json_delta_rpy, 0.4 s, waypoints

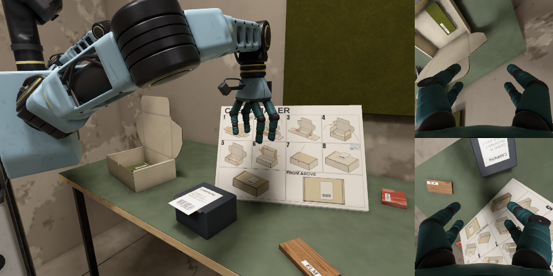R 470 -362 228, 0 0 -100, 14 99 0, 78, tips 19 -47 131, 19 47 131, -19 47 131, -19 -47 131. L 388 244 343, 37 0 -93, 39 91 16, 77, tips 19 47 131, 19 -47 131, -19 -47 131, -19 47 131. Base. Camera 44 -775 374, 55 79 -26, 81 -58 -4

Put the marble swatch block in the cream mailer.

{"right": {"position": {"x": -0.2, "y": -0.9, "z": -0.3}, "grip": 0.69, "thumb": {"thumb_x": 0.0, "thumb_y": 0.0, "thumb_z": -0.3}, "index": {"index_x": 0.0, "index_y": 0.1, "index_z": -0.1}, "middle": {"middle_x": 0.0, "middle_y": 0.1, "middle_z": -0.1}, "ring": {"ring_x": 0.0, "ring_y": 0.1, "ring_z": -0.2}}, "left": {"position": {"x": -0.2, "y": -1.0, "z": 0.4}, "index": {"index_x": 0.0, "index_y": -1.0, "index_z": -0.1}, "middle": {"middle_x": 0.0, "middle_y": -0.3, "middle_z": 0.0}, "ring": {"ring_x": 0.0, "ring_y": 0.0, "ring_z": 0.1}}, "base": {"forward": 7.8, "left": -82.4, "turn_left": 5.6}}
